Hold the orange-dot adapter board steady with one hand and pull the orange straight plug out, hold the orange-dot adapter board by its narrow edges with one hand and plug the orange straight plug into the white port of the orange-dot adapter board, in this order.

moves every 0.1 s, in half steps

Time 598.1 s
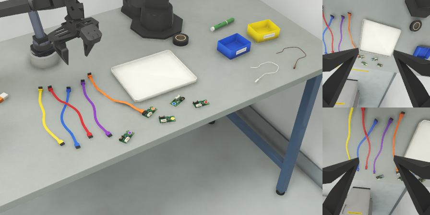C542 R441701525498600500579501562066 L486675564500600501579499562066

R500476500501500494478 L500490502496500501496
R501470496503504487500 L502502491498498500500
R506462490505510476500 L507522476498496499500
R513458485508520463500 L511548452498492499500
R522454478513530450500 L514572431498488499500
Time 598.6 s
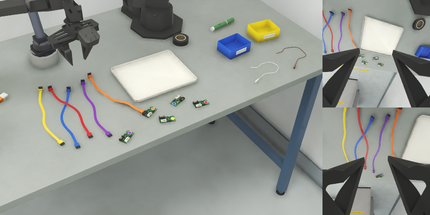C542 R443702525506600501582494557044 L487678560501600500578500563062

R528462473515534441500 L517584418496484499500
R532472470518536438500 L520586409493484497500
R532476472520536436500 L519586407493484497500
R530476472522536437500 L519588407493484497500
R531474474524536437500 L519588405491484498500
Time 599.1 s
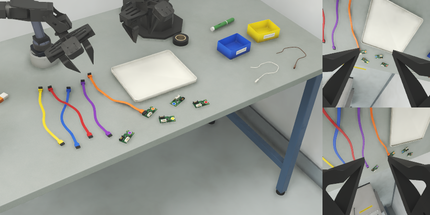C542 R449705520541591506585459533044 L490696544502600498571500571062

R531474474524536437500 L518586403491484498500
R533474474526534438500 L518586401491484498500
R533472474528532438500 L518586403491486498500
R535486473529530440500 L517588408491486498500
R534508471530530444500 L516592412490488500500
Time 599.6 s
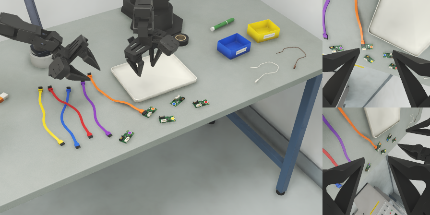C542 R456709516572569508569428504044 L493716527504600496564501577062

R534516469522522447500 L514592421492488500500
R531514474513508450500 L512590429492490500500
R531518474499496453500 L510584440494490499500
R530512472492482450500 L508574455
R530510480488470447500 L507562470496496499500
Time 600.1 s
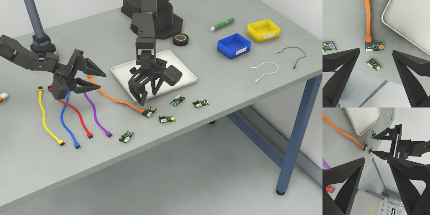C542 R462712511591541510541409499044 L494735516504600495559502581062

R532504478491462447500 L506536480
R530502480494458448500 L503514487
R523500484498460457500 L504498491496498499500
R520492487500466467500 L502490491
R513476493500478475500 L500478490494500499500
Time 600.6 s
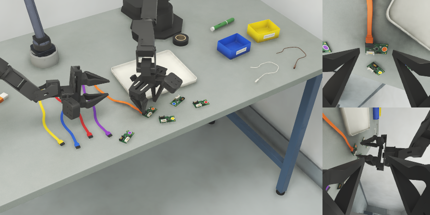C542 R467715508593516532514401508044 L495739515504600494559502581062

R507466496500488484500 L497468488492500500500
L497466488
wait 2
L499470488
L502488489494500501500
L504508491497502503500
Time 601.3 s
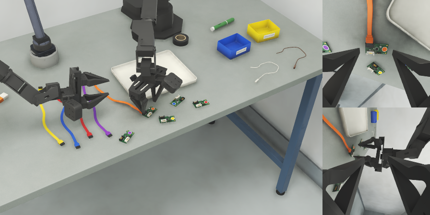C542 R467714508592513536511401509044 L495739515504600494559502581062

L504518493499500502500
L505524497
L506520499
L504514499498500499496
L502512500
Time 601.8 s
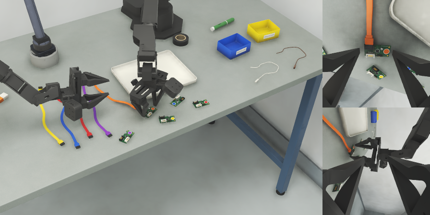C542 R467714508593513536511401509044 L495743514503600494559503581059

L502510501500500498495
L501508504
L499506504502500500500
L499506504502500500460
L499506504502500500460
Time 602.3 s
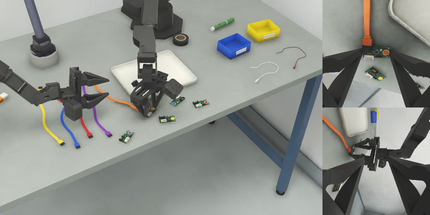C542 R467714508593513536511401509044 L496744515504600494559502581049

L499506502500500500490
L499506502500500500490
L499506502500500500490
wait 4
R514484505503500495488 L499462494494500501500
R524496515504502499500 L502420489488500503500
R541504525506502501500 L501390496487498505500
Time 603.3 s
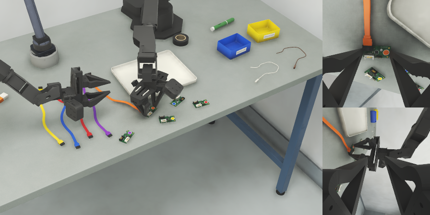C542 R468715509593513535511401508032 L496744516504600495559501581049

R553508533508504500500 L500364500485498506500
R564502534508504498500 L499348504480496511500
R568500535508504498500 L496350509477494514500
R570496535 L495368515477492516500
R569494533505502497500 L496390519479492515500
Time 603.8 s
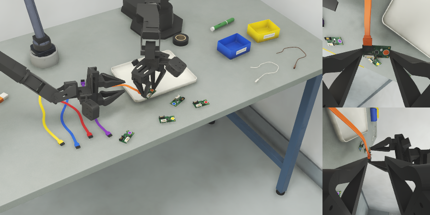C542 R479719515593514534513401503032 L495726518497599489556511582049

R562492528 L497416515
R553488522
R536484514
R522478507 L501456498
R511466502501500494500 L501464496
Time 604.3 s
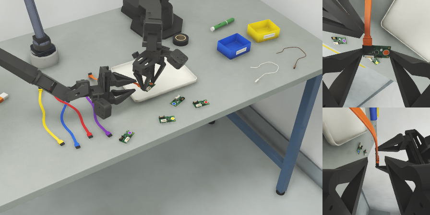C542 R486721518593513533514401502032 L495722520494599487554514583049

R506454499500500492500 L499470496492500502500
R506452499 L499472496
hold
hold
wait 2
R514464497501500494494
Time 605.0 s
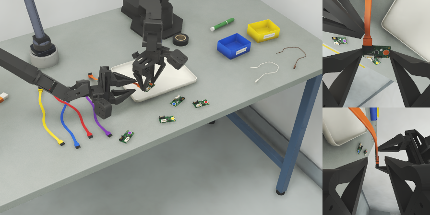C542 R486721518593514533514401502032 L494722519494599486554515583049

R519478495503498495484
R527480494503498497500
R527488494504498499500
R523484494
hold
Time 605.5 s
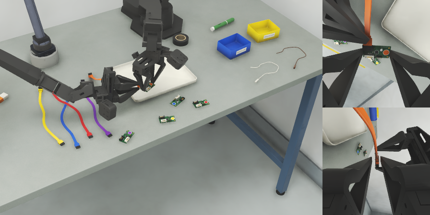C542 R489721518593514535515401500016 L494722519494599486554515583049

R511478495501500494500
hold
R507476496
hold
hold
R507468504502500491500
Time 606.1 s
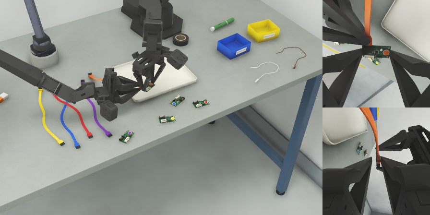C542 R490721517593514535515401500016 L494722519494599486554515583049

R508466508502500489500
R507466511
R507468511
hold
hold
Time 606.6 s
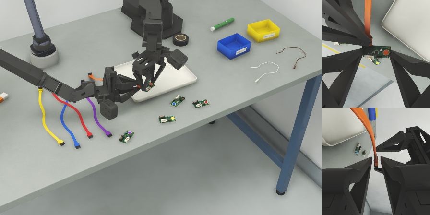C542 R490721518593513535514401499016 L494722519494599486554515583049

R506478501501500494496
R506482499501500496484
R507480496
R507474496501500494500
hold
hold
